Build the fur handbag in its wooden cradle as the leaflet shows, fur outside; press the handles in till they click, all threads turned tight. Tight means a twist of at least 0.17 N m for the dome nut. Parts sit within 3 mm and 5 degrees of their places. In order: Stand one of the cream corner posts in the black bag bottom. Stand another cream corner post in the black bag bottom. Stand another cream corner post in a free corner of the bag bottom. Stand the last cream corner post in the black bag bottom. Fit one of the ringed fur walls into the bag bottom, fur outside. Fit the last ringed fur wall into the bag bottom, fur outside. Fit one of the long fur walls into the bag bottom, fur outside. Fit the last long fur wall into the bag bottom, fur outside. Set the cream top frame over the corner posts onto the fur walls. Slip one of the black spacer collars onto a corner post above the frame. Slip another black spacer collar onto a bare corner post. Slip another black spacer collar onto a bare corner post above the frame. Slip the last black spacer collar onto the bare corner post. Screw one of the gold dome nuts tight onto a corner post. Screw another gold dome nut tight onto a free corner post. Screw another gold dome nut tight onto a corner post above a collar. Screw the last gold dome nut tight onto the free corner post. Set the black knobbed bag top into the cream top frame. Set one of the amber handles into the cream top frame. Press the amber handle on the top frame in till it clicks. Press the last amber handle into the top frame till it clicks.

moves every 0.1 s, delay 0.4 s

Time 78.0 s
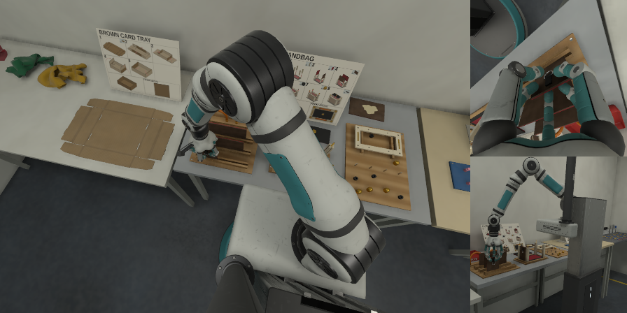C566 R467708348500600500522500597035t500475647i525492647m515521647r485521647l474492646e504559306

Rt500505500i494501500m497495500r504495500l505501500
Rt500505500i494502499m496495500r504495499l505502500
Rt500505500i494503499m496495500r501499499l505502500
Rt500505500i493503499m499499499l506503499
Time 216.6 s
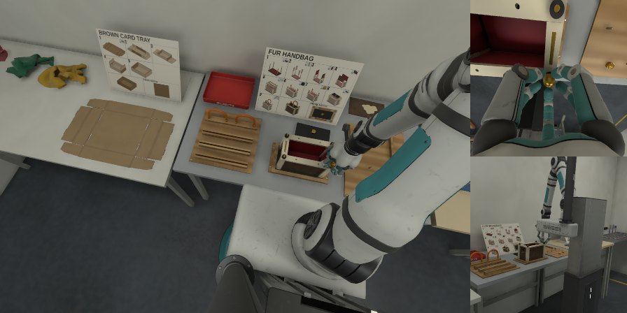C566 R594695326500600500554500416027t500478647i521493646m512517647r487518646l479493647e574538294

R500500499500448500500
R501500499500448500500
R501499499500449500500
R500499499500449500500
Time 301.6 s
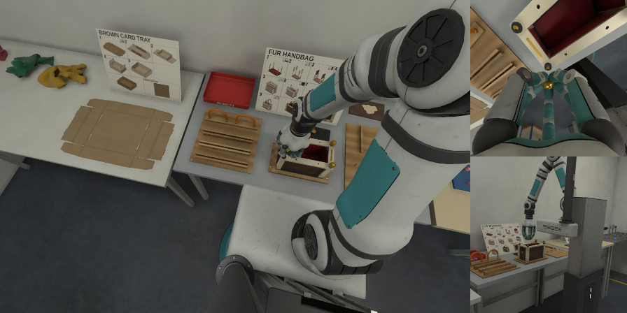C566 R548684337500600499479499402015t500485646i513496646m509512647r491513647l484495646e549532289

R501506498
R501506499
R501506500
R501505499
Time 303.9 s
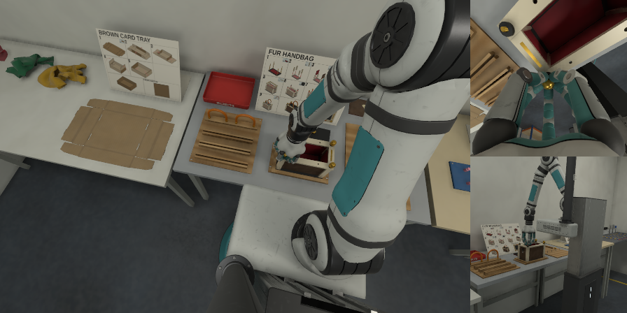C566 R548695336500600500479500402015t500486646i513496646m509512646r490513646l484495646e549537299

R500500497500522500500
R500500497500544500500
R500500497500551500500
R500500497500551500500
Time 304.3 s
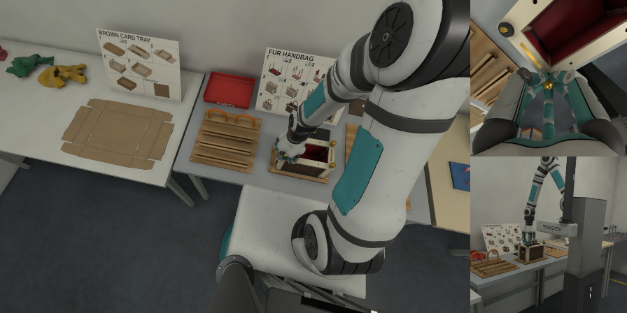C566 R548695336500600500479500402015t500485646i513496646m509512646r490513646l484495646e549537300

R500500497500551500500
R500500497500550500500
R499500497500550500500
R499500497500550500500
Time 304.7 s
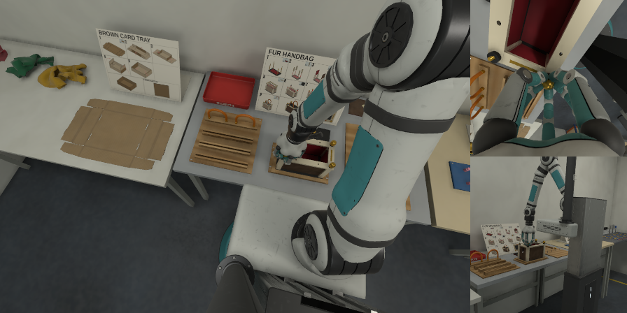C566 R548695336500600500427500432015t500485646i513496646m509512646r490513646l484495646e549537300

R499500497500551500500
R499500498500552500500
R499500498500553501500
R499500498500553501500
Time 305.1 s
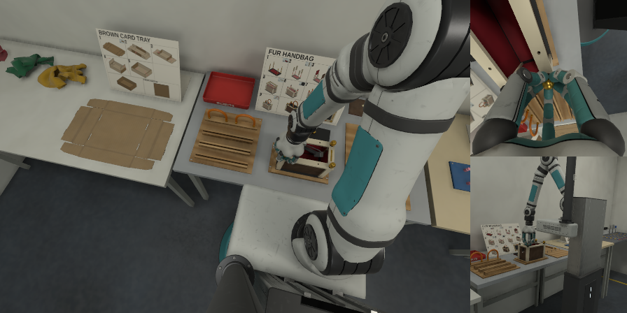C566 R548695336501600500400501500015t500485646i513496646m509512646r490513646l484495646e548537300

R499500499500552500500t500517489i476505484m480481481r517478482l525513481
R499500499500552500500
R499500499500553500500
R499500499500553500500
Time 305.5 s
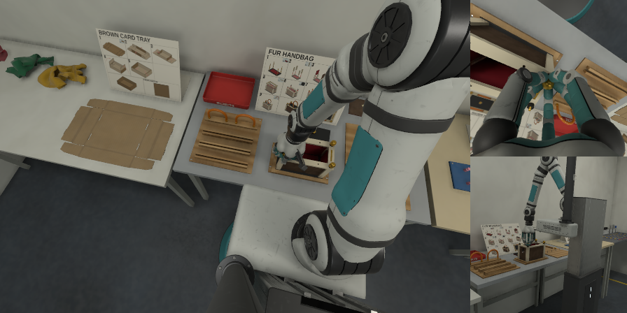C566 R548695336500600500429500571015t500485646i513496646m509512646r490513646l484495646e548537300

R500500499500553500500
R500500499500553500500
R500500500500553500500
R500500500500553500500
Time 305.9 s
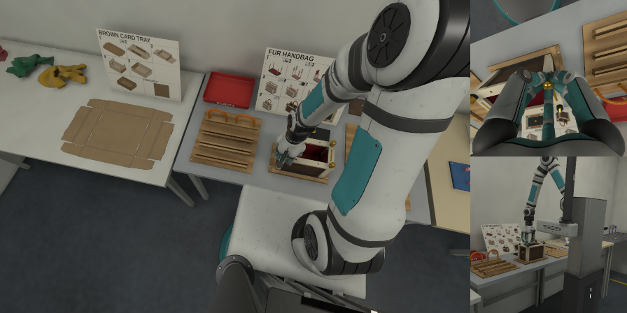C566 R547695336500600500500500600015t500486646i513496646m508512646r490513646l484495646e548537300

R501500499501553500500
R501500499501553500500
R501500499500552501500
R501499499500552501500
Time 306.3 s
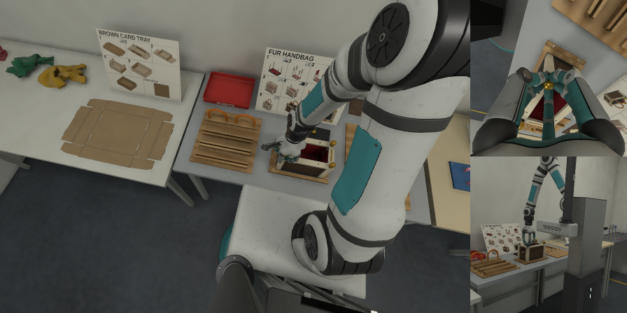C566 R548695337500600499572500570015t500486646i513496646m509512646r490514646l484495646e548538300

R501499499500553500500
R502500499500553500500
R502499498500552500500
R501499498500552500500
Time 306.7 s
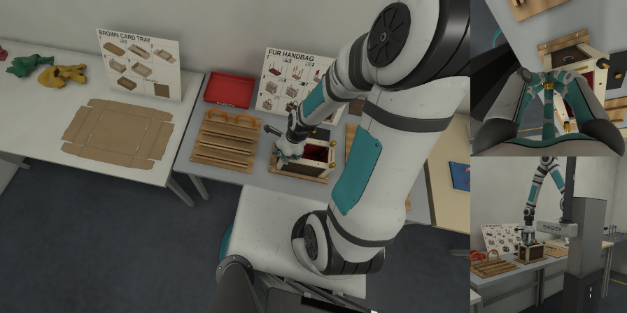C566 R548695337500600500600500498015t500486645i513496646m509513646r491514646l484495646e549538300

R501500498500552500500
R501499497500544500500
R501499498500524500500
Rt500516490i476505484r516476480
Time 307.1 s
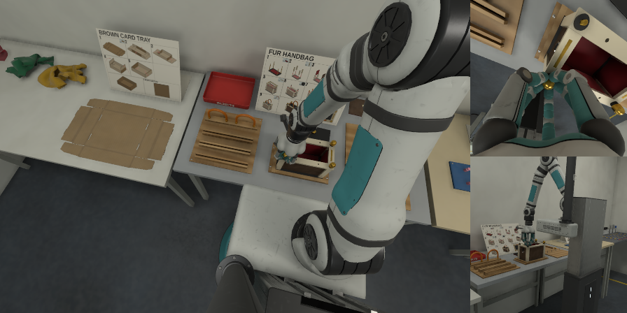C566 R548695337500600500569500427015t500486645i513496646m509513646r491514646l484495646e549538300

Rr516477481
hold
Rt500510494i485503491m487487490r510485490l516508490
Rt500502499i497501499m498498499r502497499l503501499
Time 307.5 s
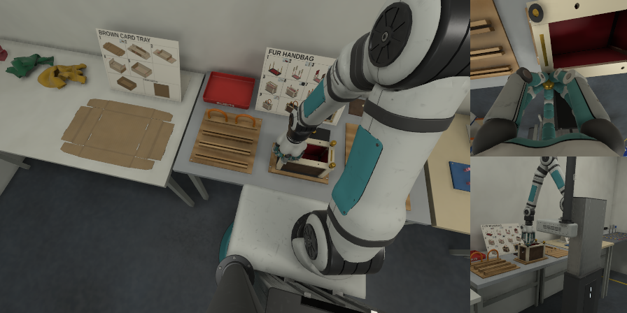C566 R548695337500600500525500403015t500486646i513496646m509512646r491514646l484495646e549538300

Rt500499500i501500500m500501500r500501500l499500500
R501500498m500501500r500501500
Rt500500499i500500499r500501499
Rt500500499i500500499m500501499r499501499l499500499
Rt500497499i503499499m502503499r497503499l496499499
Rt500496499i504499499m502504499
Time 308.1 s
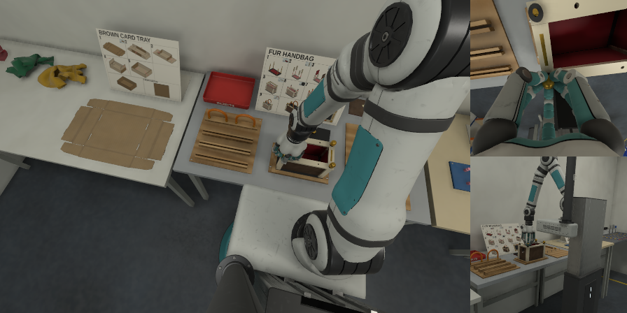C566 R548695337500600500525500403018t500484646i515496647m510514647r490515647l483494647e549538300

Rt500496500r499502501
Rt500498501i503499501r500501501l499500501
R500499499501492500500i502499501
R500499499501472500500
R500499499501455500500i501499500
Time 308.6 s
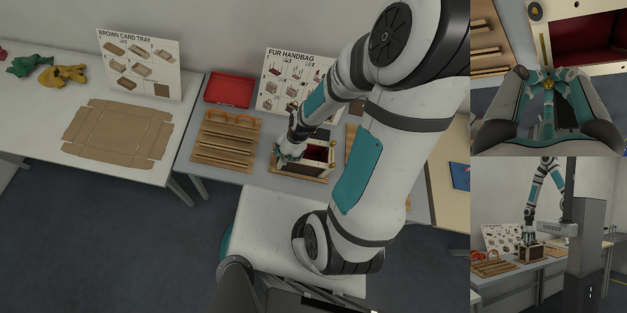C566 R548696336500600500525500403024t500481645i517495646m512516646r488517646l480494646e549538300

R500499499500449500500
R500499498500448500500
R500499498500448500500t500499501
R501499499500449500500
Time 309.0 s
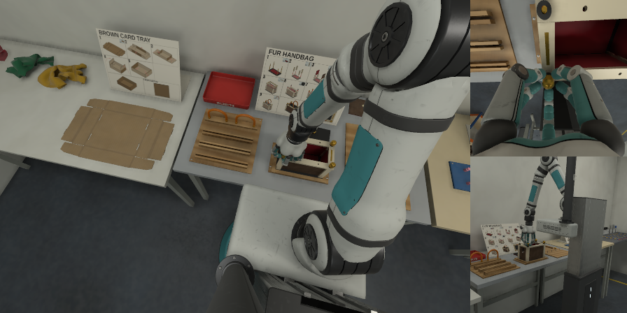C566 R548696336500600500543500410027t500479646i520494647m512518646r487518647l479493647e549538300

R501499499500449500500
R501499499500448501500
R501499499500448501500
R501499499500448500500
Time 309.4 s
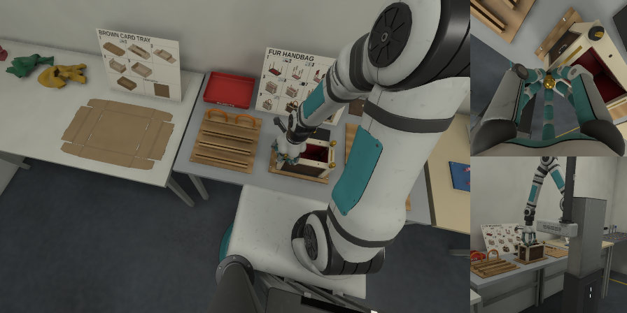C566 R548695336500600500594500466027t500478646i521493647m512518646r488518647l479494647e549537300

R501499499500448500500
R500499499500448500500
R501499499500448500500
R501500498500448500500
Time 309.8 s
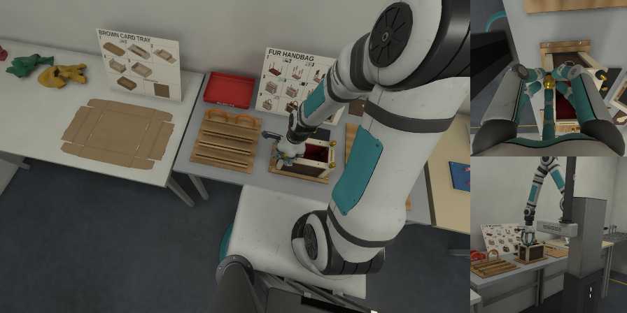C566 R548695336499600500591501542028t500478647i521493647m512518646r488518647l479494647e549537300

R501500498500448500500
R500499499500448500500
R500499499500449500500
R501499499500449500500
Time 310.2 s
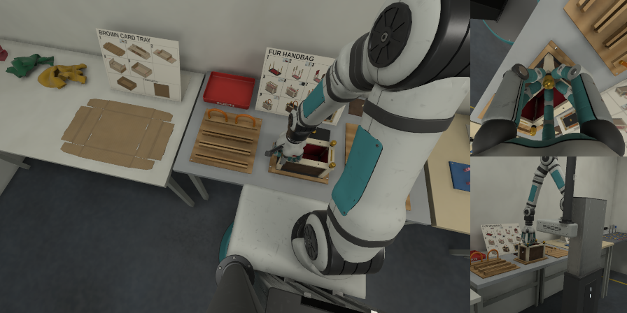C566 R548695336500600499534501594028t500478647i521493647m512518646r488518647l479494647e549537300

R501499499500448500500
R501499499500448500500
R501499498500448500500
R501499498500448500500
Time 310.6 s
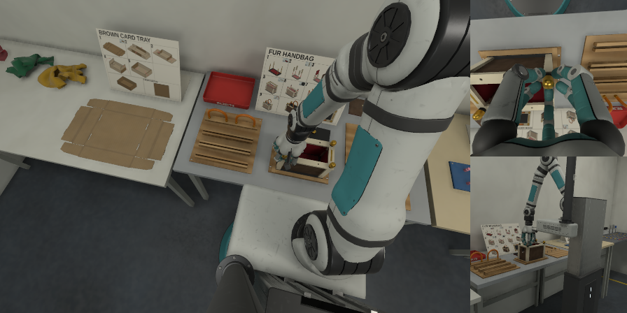C566 R548695336500600499457501590028t500478647i521493647m513518646r488518647l479494647e549538300

R500499499500448500500
R500500499500448500500
R501500499500448500500
R501499499500448501500
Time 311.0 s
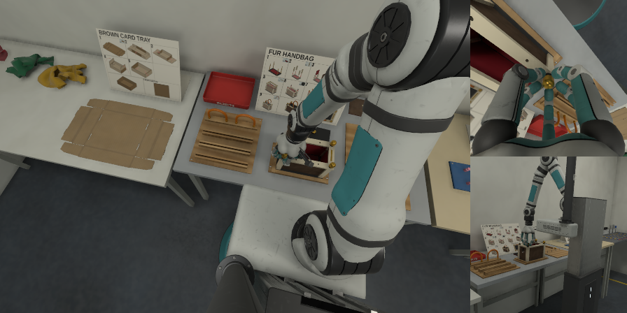C566 R548695336501600500406501534028t500478647i521493647m512518646r488518647l479494647e549537300

R501499499500452501500
R501499499501470500500
hold
R501499498500499500500
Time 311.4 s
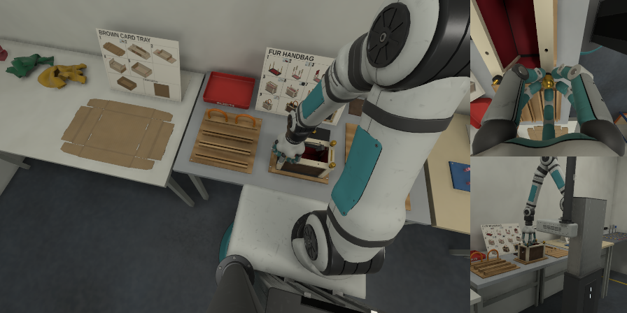C566 R548695336501600500410501457028t500478647i521493647m512518646r488518647l479494647e549538300

Rt500503500i498500500m500499501r501498500l502500500
Rt500506500i495501500m498497501r503495500l505501500
Rt500506499l505501500
Rt500506500i495502500m497495500r503495500l505502500
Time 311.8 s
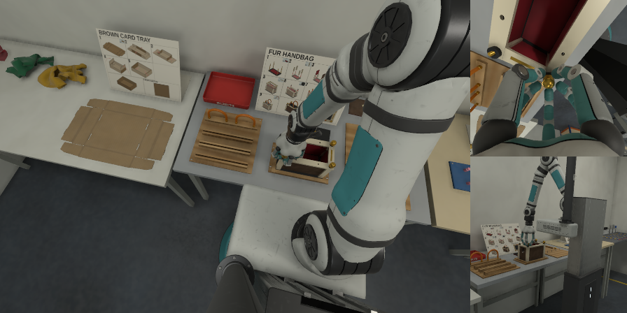C566 R548695336500600501439501421028t500478647i521493647m513518646r488518647l479494647e549537300

Rt500501500i495502500m496495500r503495500l506502500
Rt500500499i495502500m496495499r501499499l501500499
Rt500507496i494502496m496494496r504494496l507502496
R500500499t500515492i485505489m491487489r510486489l517506489
